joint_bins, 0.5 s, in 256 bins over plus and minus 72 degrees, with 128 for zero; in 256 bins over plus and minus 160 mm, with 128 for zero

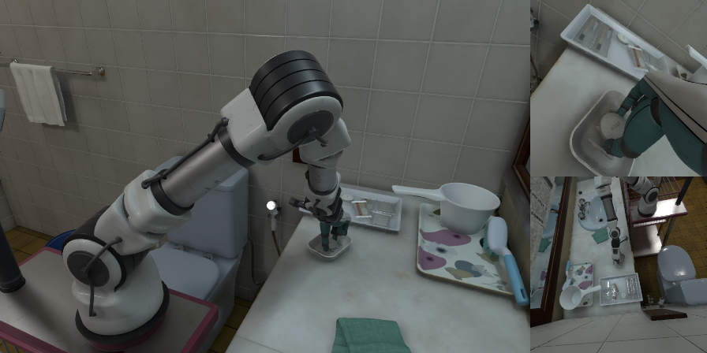R joints 80 45 46 123 42 -13 -83, 722 -420 825, 0 0 -100, 98 -21 0, 24, tips 15 20 124, 15 74 125, 6 45 63, -10 43 56. Camera -88 -554 1439, 82 34 -45, 38 -92 0

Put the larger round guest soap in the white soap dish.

128 128 128 128 128 128 128 91 128 118 128 127 137 128 128 126 134 128 127 132
